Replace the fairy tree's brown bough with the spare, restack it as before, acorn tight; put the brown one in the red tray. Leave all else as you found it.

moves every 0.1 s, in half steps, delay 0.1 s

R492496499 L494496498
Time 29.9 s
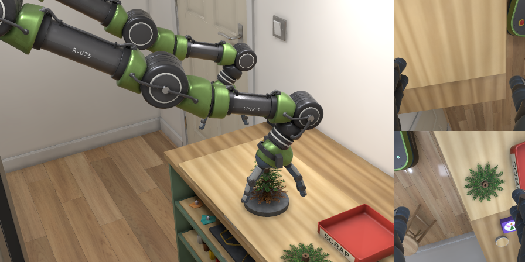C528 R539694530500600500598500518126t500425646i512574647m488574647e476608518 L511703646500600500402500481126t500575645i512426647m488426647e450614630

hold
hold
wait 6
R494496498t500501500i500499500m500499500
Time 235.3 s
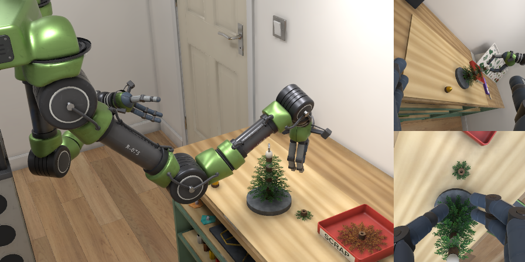C528 R564709576500600500456500410027t500478645i512522647m488522647e481681529 L455694661596522485508423437126t500575645i512426647m488426647e376703597

R517618483
R511610487
R505588493
R501564496
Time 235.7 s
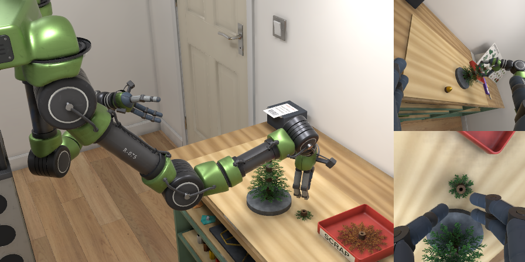C528 R567729574500600500455500411027t500478645i512522647m488522647e479684527 L455694661596522485508423437126t500575645i512426647m488426647e376703597

R501534498
hold
hold
hold
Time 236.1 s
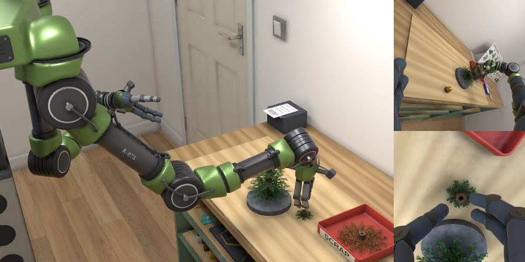C528 R568733573500600500455500411027t500478645i512522647m488522647e479684527 L455694661596522485508423437126t500575645i512426647m488426647e376703597

R498516499500502500500
R496534501t500503501i500496500m500495500
R496546501t500504501i500495500
R498540499t500504500i500495500m500494500
R498526499t500506500i500495500m500494500
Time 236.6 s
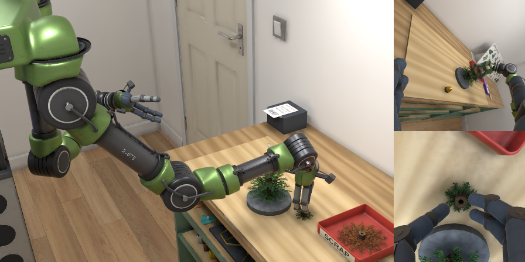C528 R567739574500600500454500411021t500480646i512518647m488518647e478684527 L455694661596522485508423437126t500575645i512426647m488426647e376703597

R498512499t500506500i500495500m500494500
Rt500505500i500495500m500494500
Rt500506500i500495500m500494500
Rt500501500i500494500m500494500
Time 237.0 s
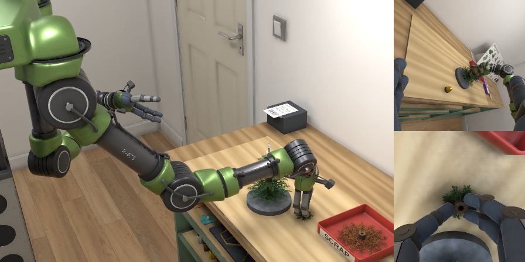C528 R567742574500600500454500411010t500486646i512513647m488512647e478684527 L455694661596522485508423437126t500575645i512426647m488426647e376703597

Rt500503499i500498499m500498499
Rt500507497i500496498m500496498
Ri500497498
Rt500508497i500495498m500495498
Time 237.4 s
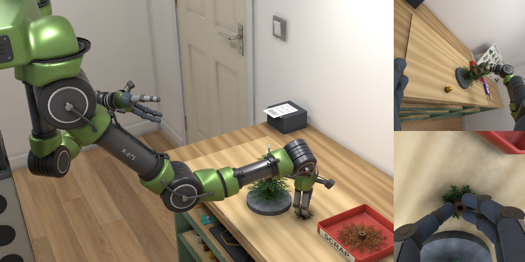C528 R567742574500600500454500411007t500487646i512512647m488511647e478684527 L455695661596522485508423437126t500575645i512426647m488426647e376703597

hold
hold
R498472499
R498444499
R498408499
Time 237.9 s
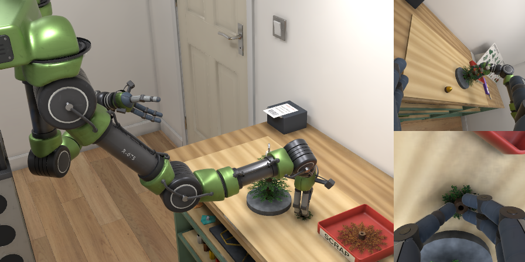C528 R567740574500600500454500411007t500487646i512512647m488511647e478684527 L455694661596522485508423437126t500575645i512426647m488426647e376703597

R498390499
R498376499
R497374501
R492374505
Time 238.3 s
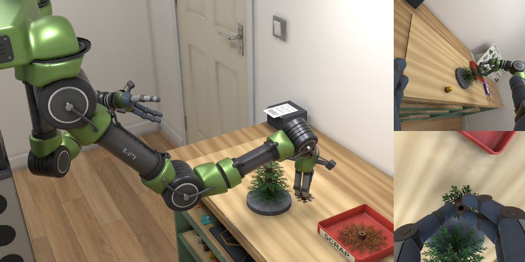C528 R567720574501600501454501411007t500487646i512512647m488511647e480683528 L455694661596522485508423437126t500575645i512426647m488426647e376703597

R483376511
R469380521500496500500
R455388530499494502500
R439404544499490502500
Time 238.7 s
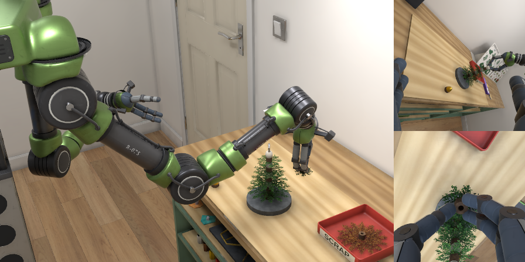C528 R564698577501600501455501410007t500487646i512512647m488511647e483679531 L455694661596522485508423437126t500575645i512426647m488426647e376703597

R427420554499490502500
R419446560500488500500
R419468560500488500500
R431488549499490502500
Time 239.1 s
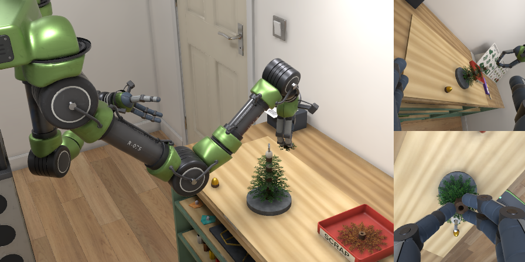C528 R551685587501600500461501408007t500487646i512512647m488511647e481679537 L455694661596522485508423437126t500575645i512426647m488426647e376703597

R451496535499494502500
R472500518499496502500
R487500506
hold
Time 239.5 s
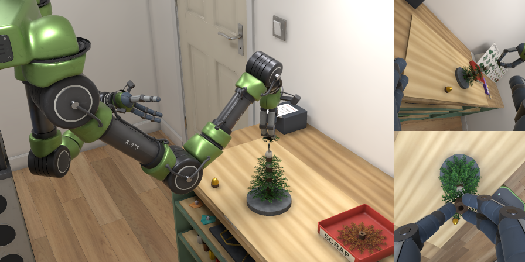C528 R543685593500600500465500406007t500487646i512512647m488511647e478680540 L455695661596522485508423437126t500575645i512426647m488426647e376703597

hold
hold
R499508497
R499516497501500498500
R499520497
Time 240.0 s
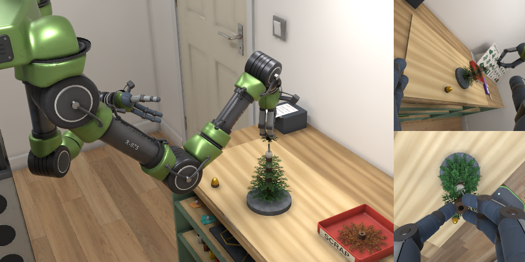C528 R543686593500600500465500406007t500487646i512512647m488511647e477681539 L455694661596522485508423437126t500575645i512426647m488426647e376703597

R499520497
R498524499
R498530499
R498532499
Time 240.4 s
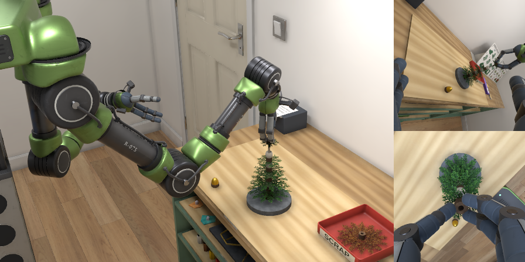C528 R543691593500600500465500406007t500487646i512512647m488511647e476682538 L455694661596522485508423437126t500575645i512426647m488426647e376703597

R499532497t500505499i500496499m500496499
R499522497t500502500i500499500m500499500
R499512497t500499500i500501500m500501500
Rt500498500i500502500m500502500
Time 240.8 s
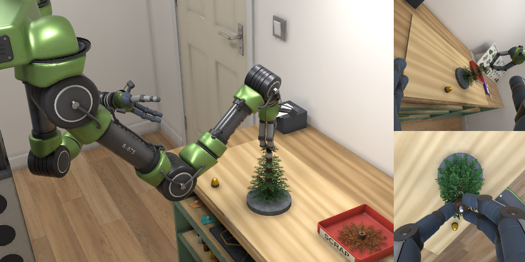C528 R543695593500600500465500406008t500487646i512513647m488511647e474684537 L455694661596522485508423437126t500575645i512426647m488426647e376703597

Rt500496499i500503499m500503499
Rt500496500i500504500m500504500
Rt500492500i500508500m500510500
Rt500494500m500508500
